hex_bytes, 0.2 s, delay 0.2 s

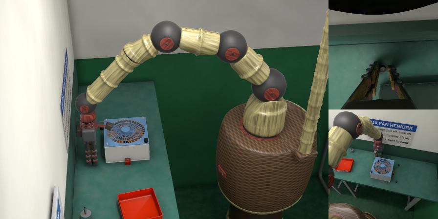R -297 1323 1486, 0 100 0, -11 0 99, 26. Base. Camera 1344, 0 59 81, 100 0 0

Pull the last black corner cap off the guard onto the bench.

7FF7F7693800800800CD9800800800
